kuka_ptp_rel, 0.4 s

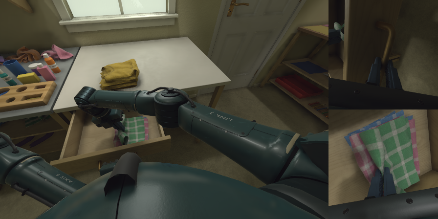R joints 71 -23 -90 37 -112 96 68, 464 99 730, -4 -29 -96, -12 -95 29, 5. L joints 69 26 -131 137 3 -102 37, 302 114 717, 71 1 -71, -71 -1 -71, 12. Torso joints 299. Base. Head -14 48. Camera 106 -19 1224, 64 -16 -75, -24 -97 0

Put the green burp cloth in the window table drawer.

R: PTP_REL {A1 -0.06, A2 2.50, A3 1.58, A4 5.09, A5 0.59, A6 -2.11, A7 3.38}
R: GRIP(31.6)
L: GRIP(0.1)
